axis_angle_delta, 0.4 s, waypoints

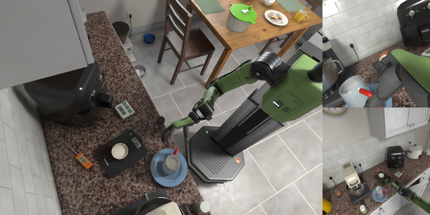R 535 -229 130, 72 45 -53, 60 -79 14, 96, tips 15 -12 123, 21 101 126, 4 106 125, -13 107 122. Camera 870 -135 1004, -42 -27 -87, -71 70 12

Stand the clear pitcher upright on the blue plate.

done
